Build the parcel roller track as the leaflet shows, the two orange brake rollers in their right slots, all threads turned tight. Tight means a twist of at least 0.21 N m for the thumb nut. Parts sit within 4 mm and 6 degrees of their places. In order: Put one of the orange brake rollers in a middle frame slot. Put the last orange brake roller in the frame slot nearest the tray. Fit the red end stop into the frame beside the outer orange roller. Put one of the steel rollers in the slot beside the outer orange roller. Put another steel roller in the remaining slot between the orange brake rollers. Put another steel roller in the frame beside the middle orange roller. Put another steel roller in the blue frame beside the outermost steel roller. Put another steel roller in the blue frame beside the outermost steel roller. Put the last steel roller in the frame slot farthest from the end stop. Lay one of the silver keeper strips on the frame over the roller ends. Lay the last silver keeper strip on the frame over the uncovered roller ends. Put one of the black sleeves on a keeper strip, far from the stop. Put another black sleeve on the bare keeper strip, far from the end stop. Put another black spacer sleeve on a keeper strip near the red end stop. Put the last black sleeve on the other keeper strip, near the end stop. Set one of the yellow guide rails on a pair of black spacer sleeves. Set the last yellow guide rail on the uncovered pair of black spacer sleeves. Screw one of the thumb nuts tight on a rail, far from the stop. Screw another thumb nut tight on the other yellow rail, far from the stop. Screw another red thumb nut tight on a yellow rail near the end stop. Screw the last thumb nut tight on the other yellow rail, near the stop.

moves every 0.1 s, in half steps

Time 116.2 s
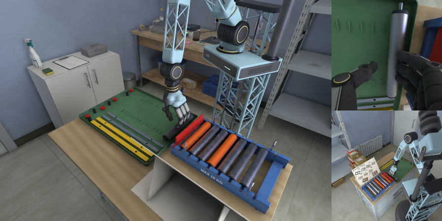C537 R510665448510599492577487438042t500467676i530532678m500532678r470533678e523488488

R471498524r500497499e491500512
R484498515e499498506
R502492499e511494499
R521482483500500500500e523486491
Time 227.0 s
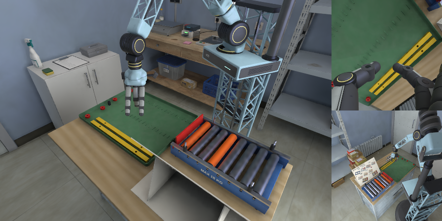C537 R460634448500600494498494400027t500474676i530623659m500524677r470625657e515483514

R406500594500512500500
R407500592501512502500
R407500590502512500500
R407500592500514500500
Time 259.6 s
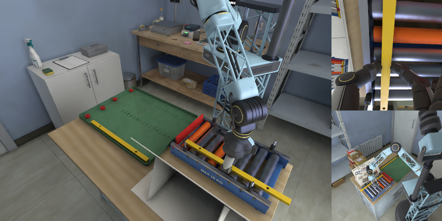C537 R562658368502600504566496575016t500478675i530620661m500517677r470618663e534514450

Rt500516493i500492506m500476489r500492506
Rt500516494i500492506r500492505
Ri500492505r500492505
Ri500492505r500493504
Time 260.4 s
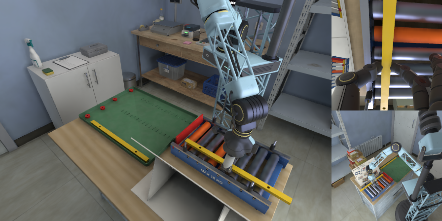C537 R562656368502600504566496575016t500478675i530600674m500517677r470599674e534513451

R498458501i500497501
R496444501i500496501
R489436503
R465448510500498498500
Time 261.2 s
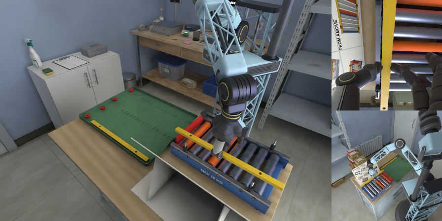C537 R550640371503600504565495576016t500478675i530594676m500517677r470595676e529505462

hold
R500500500500500502500
hold
hold
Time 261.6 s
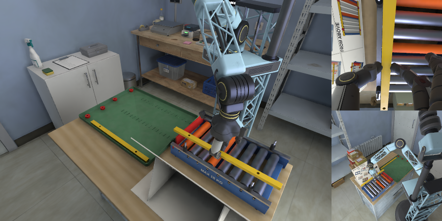C537 R550641372503600504565496576016t500478675i530594676m500517677r470595676e529505462

R492504492
R485510484502500499500
R482512481
R484510483502500499500
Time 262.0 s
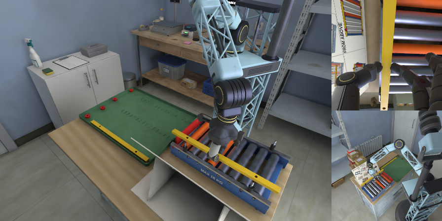C537 R547643369503600505565494576016t500478675i530594676m500517677r470595676e527508460

R490504491
hold
hold
hold
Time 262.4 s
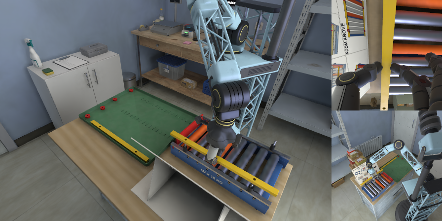C537 R546643368504600506565493576016t500478675i530594676m500517677r470595676e527510459

R500502498
R500506498
R502510500500502500500
R500510502
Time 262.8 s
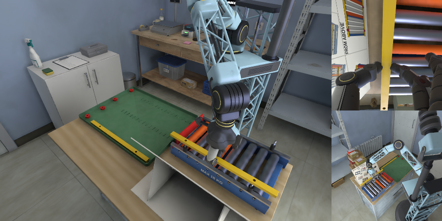C537 R546645367504600506565493575016t500478675i530594676m500517677r470595676e527511458

hold
R498500501
hold
hold
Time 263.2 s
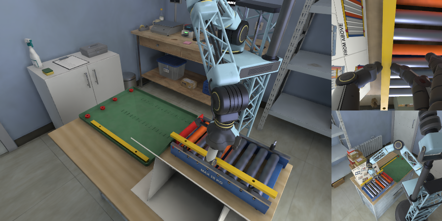C537 R546645367504600506566493575016t500478675i530594676m500517677r470595676e527511458

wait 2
R502500500
R502510500
R500522500
R500526500
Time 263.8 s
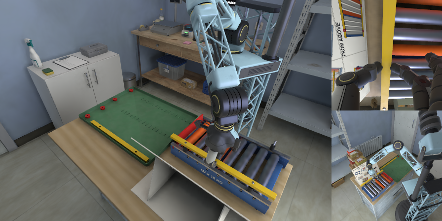C537 R546649367504600506566493575016t500478675i530594676m500517677r470595676e526512457

R500522502
R500512502
hold
R500500500
hold
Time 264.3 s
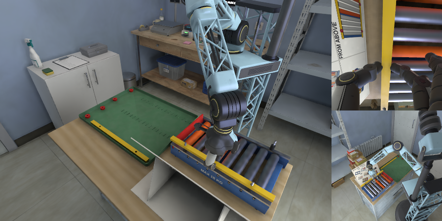C537 R546651367504600505566494575016t500478675i530594676m500517677r470595676e526514456

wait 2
Rt500508497m500488496
Rt500499500m500499500
Rm500501500
Rt500499500
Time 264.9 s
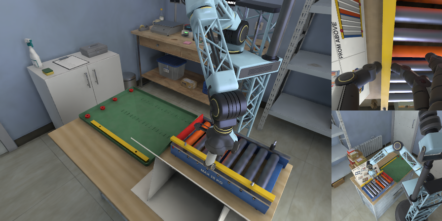C537 R546651367504600505566494575020t500476675i530594676m500520678r470595676e526514456

Rt500499500m500500499
Rt500499500i500502499m500501500r500502499
Rt500498500i500504498m500502500r500504498
Rt500498500
R500488500t500499500
R500470500i500514493m500502500r500513492
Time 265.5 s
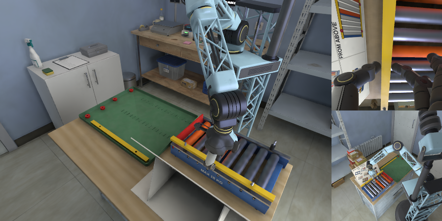C537 R546650367504600506566493575024t500474675i530597674m500521678r470598675e526514456

R496446501t500497500i500518490m500505500r500518489
R488424505t500493500i500516490m500508500r500519488
R464428520t500490500i500513490m500510500r500514490
R427452543498498500500t500488500i500510492m500511500r500509493
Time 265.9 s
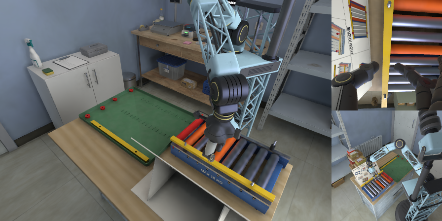C537 R542637369503600505566494575036t500469675i530616663m500529678r470619662e526506463

R398478563t500488500m500512500r500505495
R388490569500500500500i500504497r500503497
R388498567500500502500i500503498r500501499
R388500567
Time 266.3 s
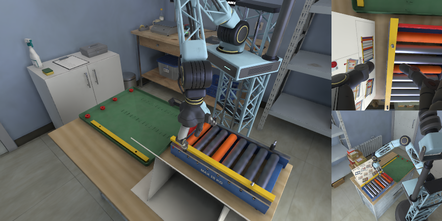C537 R519634383503600504565495576058t500458675i530624657m500540678r470621661e517501477

R388500569
R388500569500500500500r500504497
R390500567498498501500
R388500567
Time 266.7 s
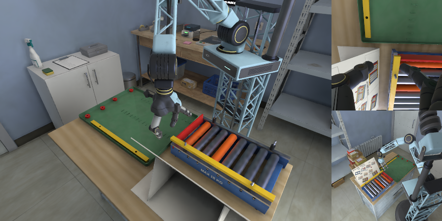C537 R495634397502600503564496576060t500458675i530625657m500540678r470624658e508501491

R388500569r500501499
R388500567
R388500567500500502500
R388500567
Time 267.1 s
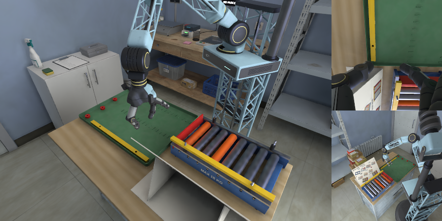C537 R470634412502600502564497577060t500458675i530625657m500541678r470625656e500503504

R388500567500500502500
R388500567498500501500
R388500567
R388500569499500504500
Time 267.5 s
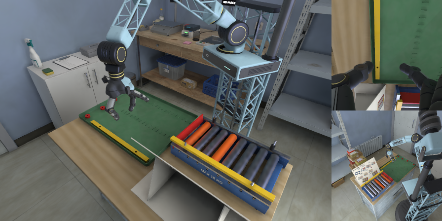C537 R446633426502600501564498577060t500457675i530625657m500541678r470625656e493508515

R395512564
R405528557500500502500e464550538
R427552543e460562535
R459574525500500502500
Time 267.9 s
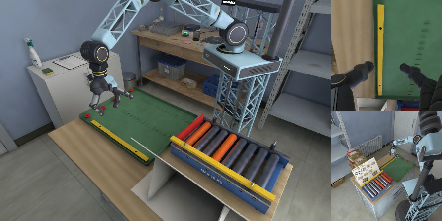C537 R425640439501600500564499577060t500457675i530625657m500541678r470625656e485519523

R486586507
R500586500
R502574499
R502558500
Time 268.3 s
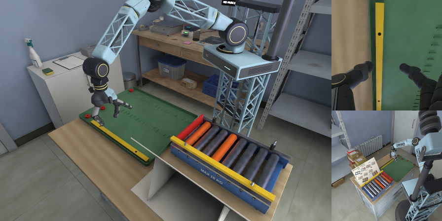C537 R423656440501600501563499577060t500457675i530625657m500541678r470625657e481529521

R502536499
R500514500
R500502500
hold
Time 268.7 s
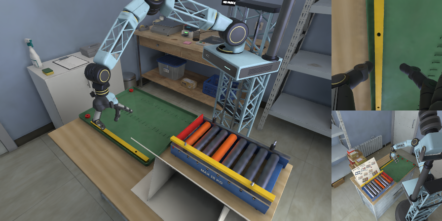C537 R423662440500600500563500577060t500457675i530625657m500541678r470625657e480531520

hold
hold
R517504492
R534510480
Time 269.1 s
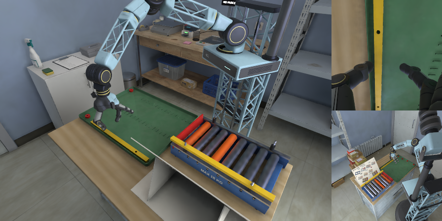C537 R426663439500600500564500577060t500457675i530625657m500541678r470625657e480531519

R546514472
R551514470
R551516470
R549518471
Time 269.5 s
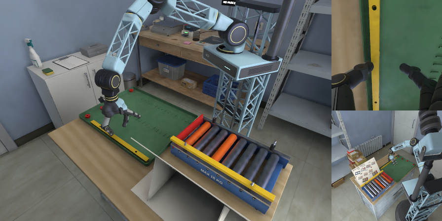C537 R435666433500600500564500577060t500457675i530625657m500541678r470625657e482529514

R532524481
R514526495
R510516509
R516504518
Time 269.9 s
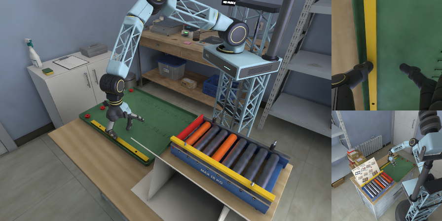C537 R440670431500600500564500577060t500457675i530625657m500541678r470625657e482530512

R522502526
R520502526
R521500524t500501501
R519500521
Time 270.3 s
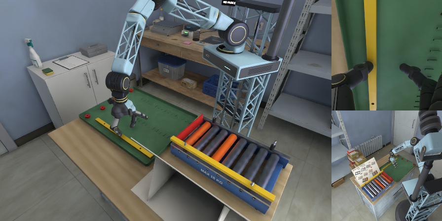C537 R445670437499600500563501577061t500457676i530625657m500541678r470625657e483526515

R508496510
R495492497m500498500
R484492482t500499500m500495500
R478494472m500492500
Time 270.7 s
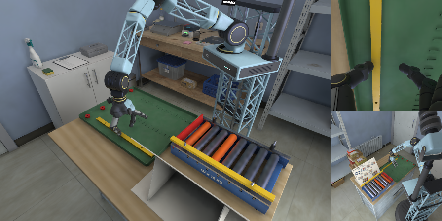C537 R443669435500600500564500577057t500457676i530625657m500538678r470625657e483525515

R480498472m500490500
R483500479t500504499m500498499r500499501
R490500489t500511498i500497503m500491498r500495504
Rt500503500i500499500m500498501r500500501
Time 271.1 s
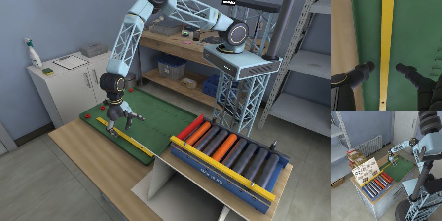C537 R440669431500600500563499577044t500462675i530624658m500529677r470622659e483529512

Rt500504500m500497501r500501499
Rt500504501i500502498m500499501
hold
Rt500505500
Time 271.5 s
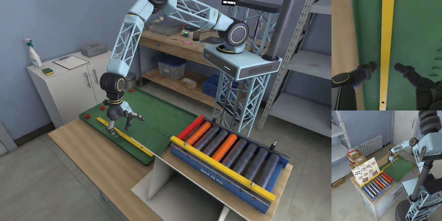C537 R440669431500600500563500577039t500465676i530625656m500528678r470624657e483529512

Rt500505500
Rt500505499i500497502m500491498r500498502
R497502497502500499500t500502500i500500501m500499500r500501500
R494506492505500495500t500501500m500502500
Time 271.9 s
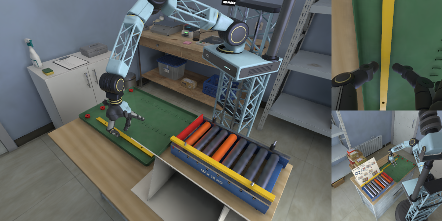C537 R440669431501600502563498577031t500470676i530624658m500524677r470625657e483529512

R496512493
R499516498
R501514502
R500510500
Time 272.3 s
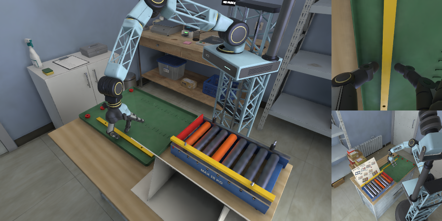C537 R439672431502600503563496577035t500470676i530625657m500528678r470624658e482533510

hold
R500502500
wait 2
Rt500502500m500498500
Rt500504500m500496500
Rm500496500
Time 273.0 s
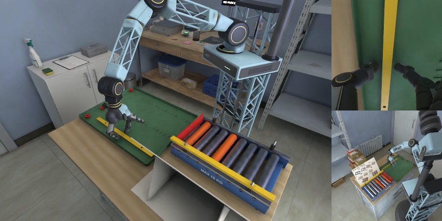C537 R439673430502600502563497577031t500472675i530625657m500526678r470624658e482533510

Rt500504500m500496500
Rt500504500m500496500
Rt500504500m500496500
Rt500504500m500496500
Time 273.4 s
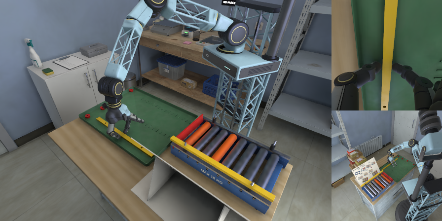C537 R439673430502600502563497577023t500476675i530625657m500522678r470624658e482533510

Rt500504500m500496500
Rt500504500m500501500
Rt500501500m500497499r500501499
Rt500507497i500496504m500487495r500498501
Rt500513495i500493506m500477491r500494505
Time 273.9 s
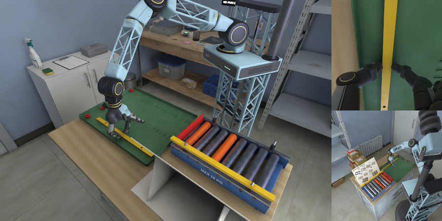C537 R439673430502600502563497577018t500478675i530624657m500519678r470622659e482533510

Rt500515494i500493506m500475489r500492507
Rt500516494i500492506m500475489r500493505
Ri500492506r500494504
Ri500492506r500495503
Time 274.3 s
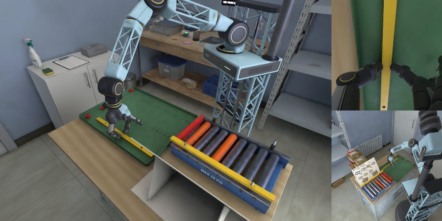C537 R439673430502600503563497577015t500479675i530615665m500518677r470611668e482533510

Ri500492505r500493505
R500496500i500492505r500492505e499502506
R500486500i500492505r500494503
R500472502i500492505r500499500
